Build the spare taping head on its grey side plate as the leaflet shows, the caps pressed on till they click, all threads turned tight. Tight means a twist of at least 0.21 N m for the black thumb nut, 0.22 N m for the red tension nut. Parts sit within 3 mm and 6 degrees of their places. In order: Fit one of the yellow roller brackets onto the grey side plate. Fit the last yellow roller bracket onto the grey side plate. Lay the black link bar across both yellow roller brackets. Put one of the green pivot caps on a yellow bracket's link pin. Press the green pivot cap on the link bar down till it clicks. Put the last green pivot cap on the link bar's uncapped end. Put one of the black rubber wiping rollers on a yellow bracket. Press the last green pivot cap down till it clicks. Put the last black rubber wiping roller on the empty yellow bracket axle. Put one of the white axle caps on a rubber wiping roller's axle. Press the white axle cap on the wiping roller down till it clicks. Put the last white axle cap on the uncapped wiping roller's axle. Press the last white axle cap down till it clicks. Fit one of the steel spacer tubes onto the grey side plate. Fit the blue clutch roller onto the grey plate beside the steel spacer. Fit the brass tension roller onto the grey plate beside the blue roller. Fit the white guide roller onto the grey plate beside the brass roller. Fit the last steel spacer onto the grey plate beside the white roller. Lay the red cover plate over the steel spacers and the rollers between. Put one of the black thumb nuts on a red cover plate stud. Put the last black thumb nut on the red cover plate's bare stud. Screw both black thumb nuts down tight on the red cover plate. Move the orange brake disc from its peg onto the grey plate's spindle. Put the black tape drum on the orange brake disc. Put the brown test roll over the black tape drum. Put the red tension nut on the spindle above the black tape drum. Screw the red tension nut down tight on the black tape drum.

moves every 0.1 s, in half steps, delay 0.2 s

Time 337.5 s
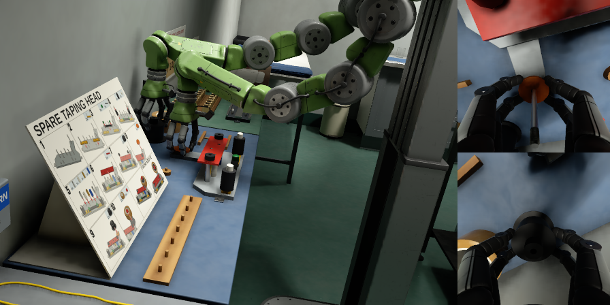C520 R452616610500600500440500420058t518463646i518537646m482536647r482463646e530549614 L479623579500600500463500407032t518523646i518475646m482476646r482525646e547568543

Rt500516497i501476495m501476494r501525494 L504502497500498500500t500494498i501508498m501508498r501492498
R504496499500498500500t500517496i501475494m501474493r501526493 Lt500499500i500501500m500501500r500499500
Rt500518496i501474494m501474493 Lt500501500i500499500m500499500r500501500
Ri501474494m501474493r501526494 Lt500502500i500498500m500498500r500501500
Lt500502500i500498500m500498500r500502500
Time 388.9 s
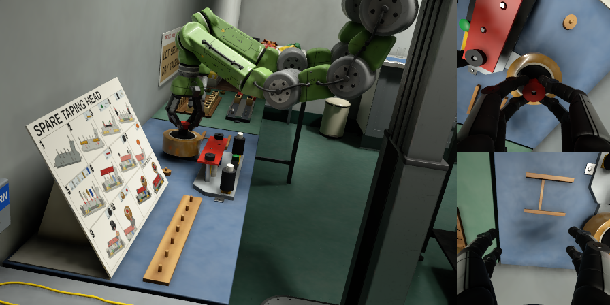C520 R485597631500600500501500400116t519433647i518566647m482566647r482434647e559556623 L479604579500600500404500473014t519514645i518485646m482487645r482516646e545560544

L502494498500608502500
L502494498502608502500
L502494498500608500500
L502494500500608500500
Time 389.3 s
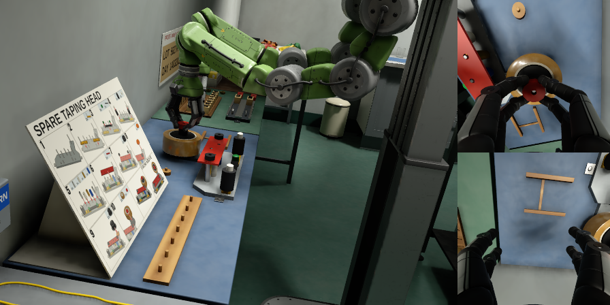C520 R485597631500600500501500400116t519433647i518566647m482566647r482434647e559555623 L479604579500600500414500551013t519514645i518485646m482487645r482516646e546557544

L502494500500608500500
L502494500502608500500
L502494500502608502500
L502494500500608502500
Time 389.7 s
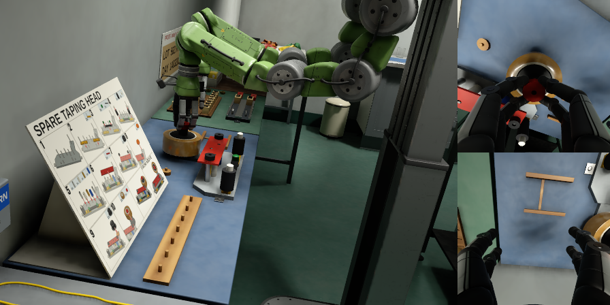C520 R485597631500600500501500400116t519433647i518566647m482566647r482434647e559555623 L479604579501600500469500595013t519514645i518485646m482487645r482516646e547553544

L502494500500608502500
L502494500500608500500
L502494500500600500500
L502494500500562500500
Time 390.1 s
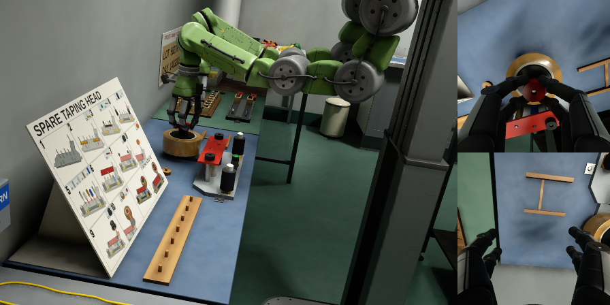C520 R485597631500600500501500400116t519433647i518566647m482566647r482434647e559555623 L479604579500600500548500588013t519514645i518484646m482487645r482516646e547550543

L502494500500524500500
hold
hold
L504494499500498500500m500516493r500482492
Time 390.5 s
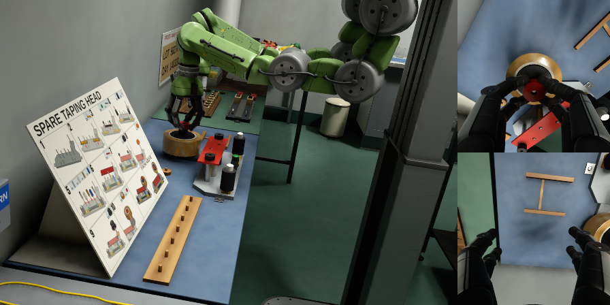C520 R485597631500600500501500400116t519433647i518566647m482566647r482434647e559555623 L479604579500600500583500555013t519514645i518485646m482487645r482516646e547548543

Lt499496498i500511495m500509496r500489495
L502496500502498500500t499508500i500496499m500494500r500504499
Lt499515501i500486500m500484501r500513500
Lt500516501i500484501m500482501r500515500
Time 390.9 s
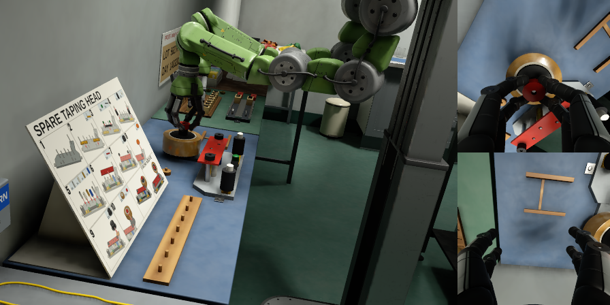C520 R485597631500600500501500400116t519433647i518566647m482566647r482434647e559556623 L479604579501600500583500556014t519515645i518484646m482486645r482516646e547548543

L504498499498492500500m500484501r500513501
L504502497498454500500t500504501i500494501m500493501r500506501
L502502498500414500500i500499500m500499500
L502500498500394500500r500499500
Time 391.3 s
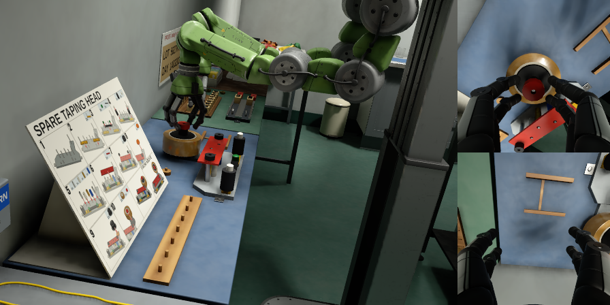C520 R485597631500600500501500400116t519433647i518566647m482566647r482434647e559556623 L479603579500600500579500562045t519531646i518470646m482469646r482531646e547548543

L504498497500392500500r500499500
Re496502501 L504500499500392500500e498504500
L504500499500392500500
L504498499500390500500
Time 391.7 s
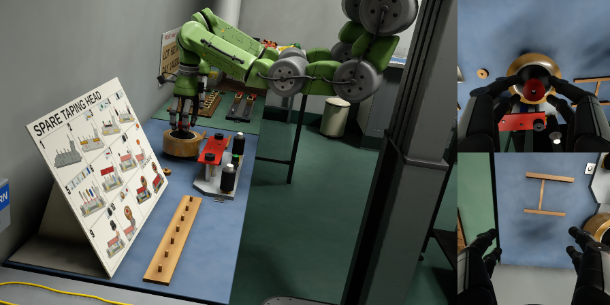C520 R485597631500600500501500400116t519433647i518566647m482566647r482433647e559556623 L479603579500600500513500599045t518531647i518469646m482469646r482531647e547551543

L502498498500390500500
L502498498500390500500
L502498500500392500500
L502500500500392500500
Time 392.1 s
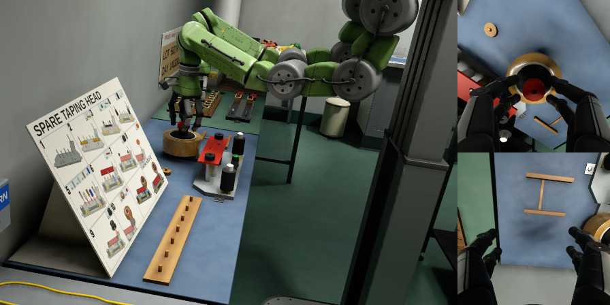C520 R485597631500600500501500400116t519433647i518566647m482566647r482434647e559556623 L479603579500600500435500576045t518531647i518469646m482469646r482531647e547553543

L502500498500392500500
L502498498500392500500
L502498500500392500500
L504498499500390498500
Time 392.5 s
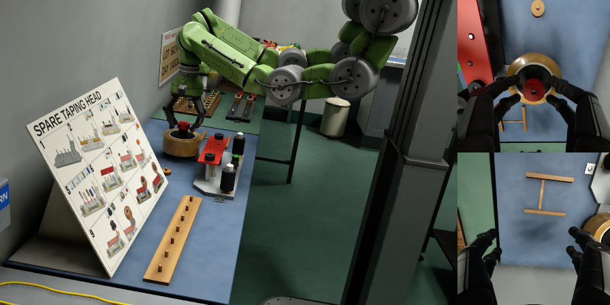C520 R485597631500600500501500400116t519433647i518566647m482566647r482434647e559556623 L479603579500600500400500505045t518531647i518469646m482469646r482531647e546557544

L502498500500390498500
L498500498500392500500
L494498501500392500500
L492498499500392500500
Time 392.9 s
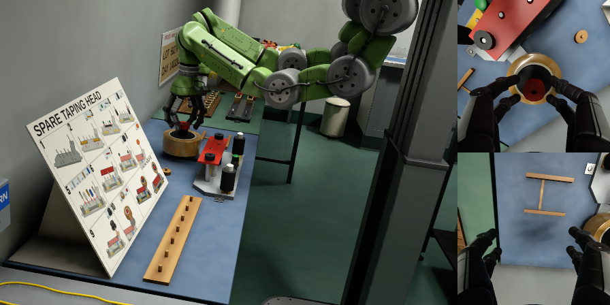C520 R485597631500600500501500400116t519433647i518566647m482566647r482434647e559556623 L479603579501600500422500437045t518531647i518469646m482469646r482531647e545560544

L491498495500392500500
L492498491500390500500
L496498487500390500500
L499498482500392500500
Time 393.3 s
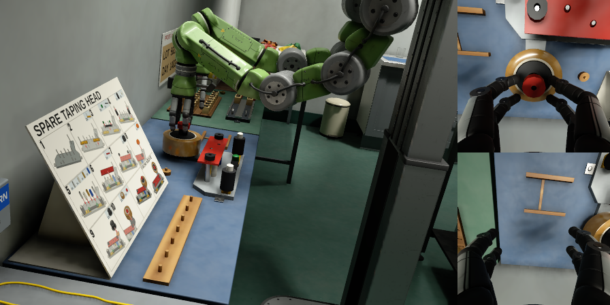C520 R485597631500600500501500400116t519433647i518566647m482566647r482434647e559556623 L477604579500600500503500400045t518531647i518469646m482469646r482531647e543561545

L501498482500400500500
L502498487500438500500
L503498495500478500500
hold
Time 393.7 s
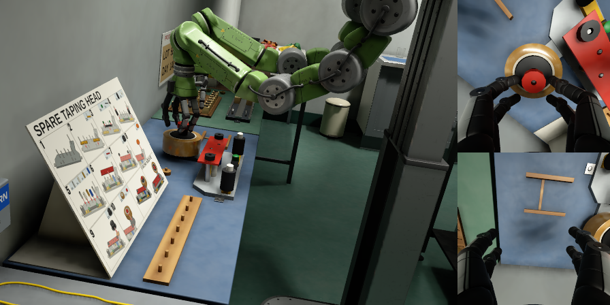C520 R485597631500600500501500400116t519433647i518566647m482566647r482434647e559556623 L476604576500600500570500429045t518531647i518469646m482469646r482531647e542563544

L502498500500500500500
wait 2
L504500497t500497500i500502500m500502500r500497500
L504500497500502500500t500495500i500504500m500505500r500495500
Lt500494500i500504500r500495500
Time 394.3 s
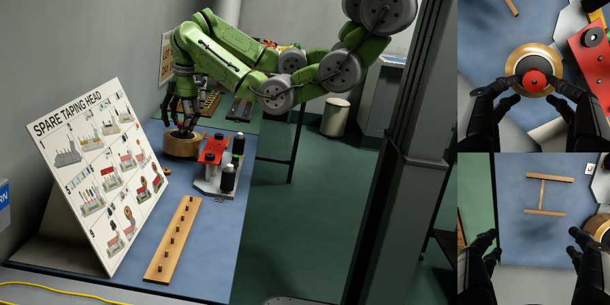C520 R485597631500600500501500400116t519433647i518566647m482566647r482434647e559556623 L476603576500600500574500432045t518531647i518469646m482469646r482531647e542564544

L502498500t500494500i500504500m500505500r500495500
Lt500494500i500504500m500505500r500495500
Lt500497500i500504500r500495500
Lt500500499i500504500m500504500r500495500
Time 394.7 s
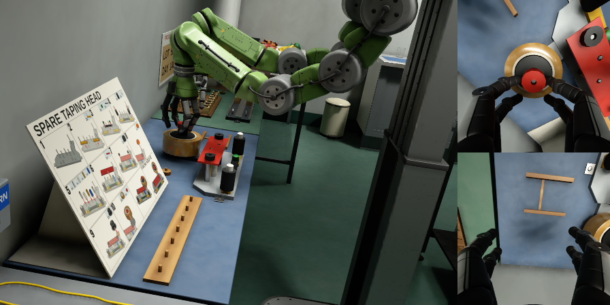C520 R485597631500600500501500400116t519433647i518566647m482566647r482434647e559556623 L476604576501600500573500432036t518525647i518473646m482474646r482526647e542564544

Lt500500499i500499500m500504500r500495500
Li500499500m500504500r500495500
Lm500504500r500495500
Lm500504500r500495500
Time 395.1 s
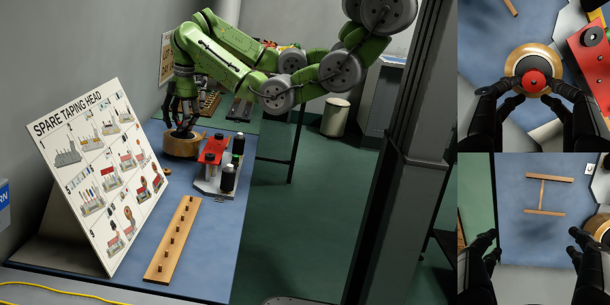C520 R485597631500600500501500400116t519433647i518566647m482566647r482434647e559556623 L476604576501600500573500432033t518525647i518475647m482479646r482520647e542564544

Lm500504500r500495500
Lm500504500r500495500
Lm500504500r500495500
Lm500504500r500495500
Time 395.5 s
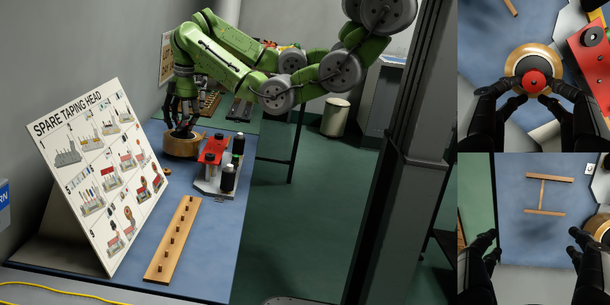C520 R485597631500600500501500400116t519433647i518566647m482566647r482434647e559556623 L476604576501600500573500432034t518525647i518474647m482483646r482514647e542564544

Lm500504500r500495500
Lm500505500r500495500
L502498500500504500500m500505500r500495500
L500498502500528500500m500505500
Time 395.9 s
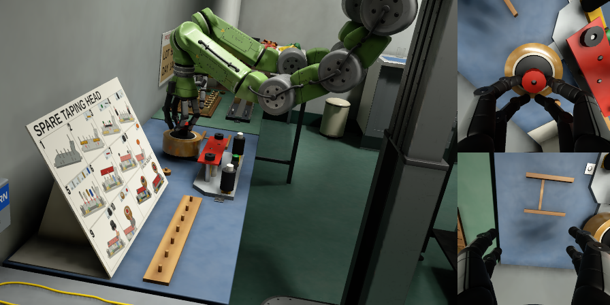C520 R485597631500600500501500400116t519433647i518566647m482566647r482434647e559556623 L476604576501600500573500432034t518525647i518474647m482487646r482509647e542564544

L497498505500552502500m500505500
L497498507500562502500i500502500m500502499r500498499
L497498507500564500500t500481493i500527490m500525485r500473484
L497498509500564500500t500464481i500549471m500544463r500455461
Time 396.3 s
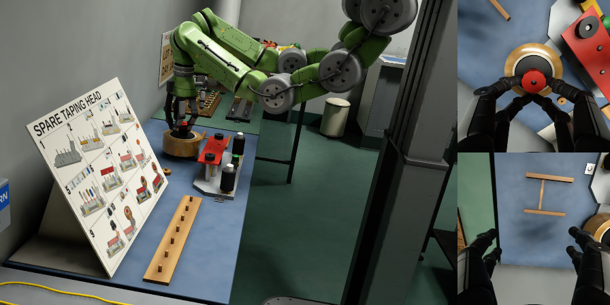C520 R485597631500600500501500400116t519433647i518566647m482566647r482434647e559556623 L476604577500600500558500418035t518525647i518474647m482492647r482506647e542563544

L499498508500564500500t500454469i500558453m500552444r500448441
L499496508500564500500i500556455m500551446r500449442
L499496508502564500500i500557455
L500494510502564502500t499456471m500550447r500449443
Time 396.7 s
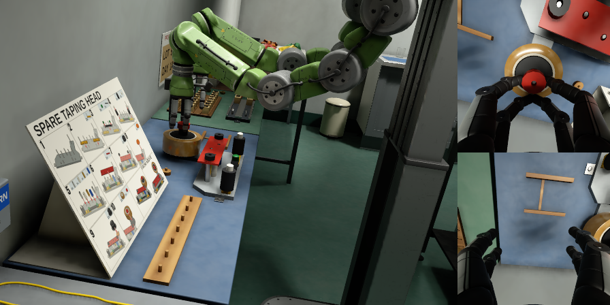C520 R485597631500600500501500400116t519433647i518566647m482566647r482434647e559556623 L475604578500600500519500402030t519523646i518477646m482494645r482503646e541561545

L500494510500564502500t499457472
L502494510500564502500
L502494510500564502500
L504494511500564500500
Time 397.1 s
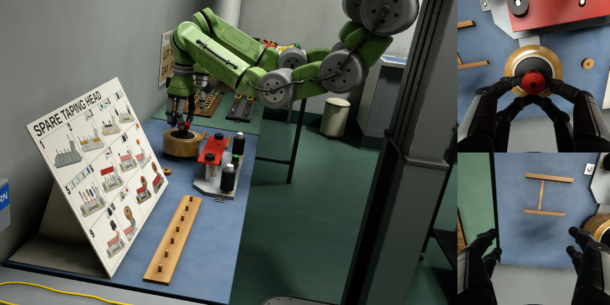C520 R485597631500600500501500400116t519433647i518566647m482566647r482434647e559556623 L476604580501600500465500406028t518521645i518477645m482495645r482503645e542560546

L506494511500564500500
L508494509500564502500
L508494509500564502500
L510494508500564500500
